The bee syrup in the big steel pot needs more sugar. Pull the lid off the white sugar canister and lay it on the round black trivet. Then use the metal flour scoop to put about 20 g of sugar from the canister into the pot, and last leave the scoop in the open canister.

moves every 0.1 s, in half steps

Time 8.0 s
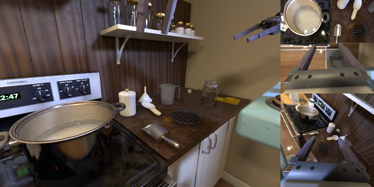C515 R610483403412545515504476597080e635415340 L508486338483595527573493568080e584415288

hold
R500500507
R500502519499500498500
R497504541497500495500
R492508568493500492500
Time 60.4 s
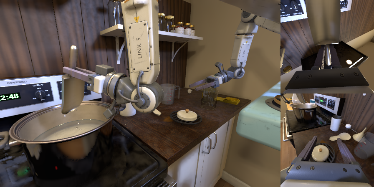C515 R574544432406532494493499600070e636451421 L446508348410477538461500408016e507449322

hold
hold
hold
hold
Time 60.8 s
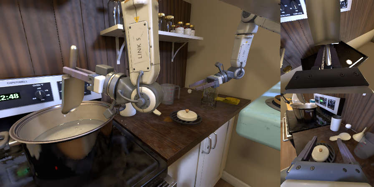C515 R574544432406532494493499600070e636451421 L446508348410477538461500408016e507449322

hold
hold
hold
hold
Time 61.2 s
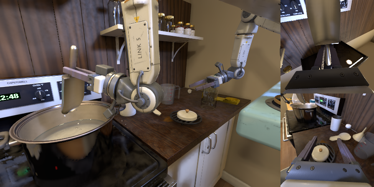C515 R574544432406532494493499600070e636451421 L446508348410477538461500408016e507449322

hold
hold
hold
hold
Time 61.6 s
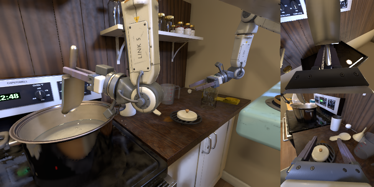C515 R574544432406532494493499600070e636451421 L446508348410477538461500408016e507449322

hold
hold
hold
hold
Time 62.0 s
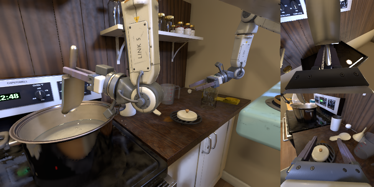C515 R574544432406532494493499600070e636451421 L446508348410477538461500408016e507449322

hold
hold
hold
hold
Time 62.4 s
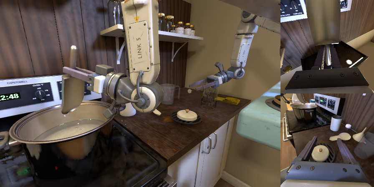C515 R574544432406532494493499600070e636451421 L446508348410477538461500408016e507449322

hold
hold
hold
hold
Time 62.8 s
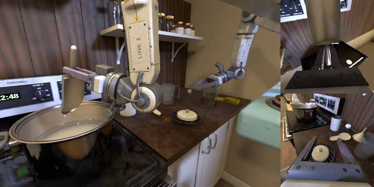C515 R574544432406532494493499600070e636451421 L446508348410477538461500408016e507449322

hold
hold
hold
hold
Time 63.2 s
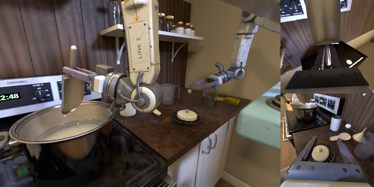C515 R574544432406532494493499600070e636451421 L446508348410477538461500408016e507449322

hold
hold
hold
hold
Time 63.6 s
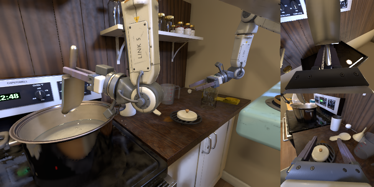C515 R574544432406532494493499600070e636451421 L446508348410477538461500408016e507449322

hold
hold
hold
hold
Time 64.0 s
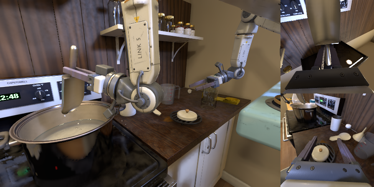C515 R574544432406532494493499600070e636451421 L446508348410477538461500408016e507449322

hold
hold
hold
hold
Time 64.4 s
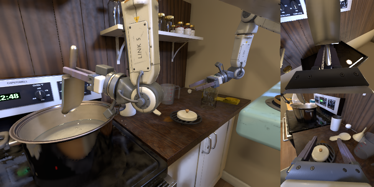C515 R574544432406532494493499600070e636451421 L446508348410477538461500408016e507449322

hold
hold
hold
hold
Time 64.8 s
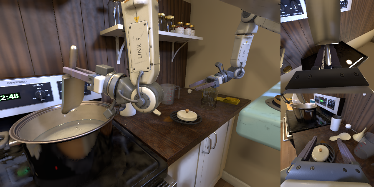C515 R574544432406532494493499600070e636451421 L446508348410477538461500408016e507449322

hold
hold
hold
hold
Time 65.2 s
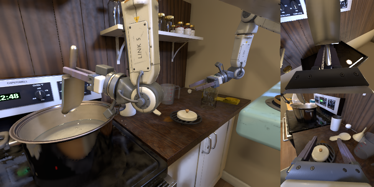C515 R574544432406532494493499600070e636451421 L446508348410477538461500408016e507449322

hold
hold
hold
L495496503498500497500
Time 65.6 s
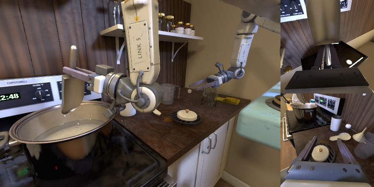C515 R574544432406532494493499600070e636451421 L446508348410477538461500408016e507449322

L485494506496500493500
L472488512492500484500
L461482516490500476500
L453478519487500466500
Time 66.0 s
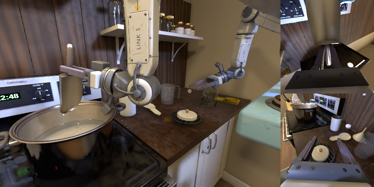C515 R574544432406532494493499600070e636451421 L443507349409484538461500408016e510444321

L451478523484500461500
L451482527482502457500
L455484534482502457500
L465488551482506457500
